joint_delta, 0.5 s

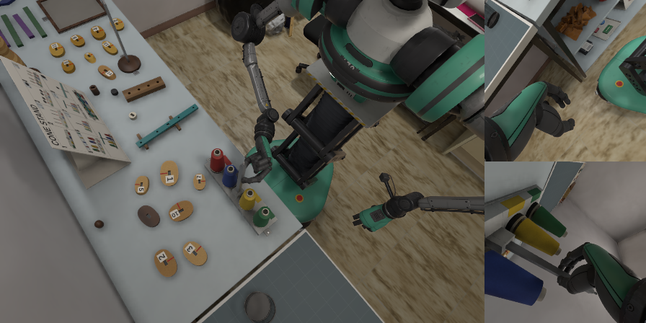R joints 24 39 -72 109 -80 -31 26, 452 15 933, 100 3 1, -3 100 5, 8, tips 15 34 125, 24 56 125, 6 57 125, -10 43 56, -22 41 51. L joints -36 93 -41 119 164 23 -87, 118 364 716, -33 7 -94, -91 24 33, 30, tips 15 -24 124, 24 -69 125, 7 -69 126, -10 -40 66, -22 -39 59. Torso joints 330. Base. Camera 681 206 1698, -31 -28 -91, -78 62 7

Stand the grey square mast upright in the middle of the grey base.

R498500498498494498505501t499499500i500501500m500501500r500499500l501499501 L500500500500501500500501t500500500i500500500m500500500r500500500l500500500 B500500500
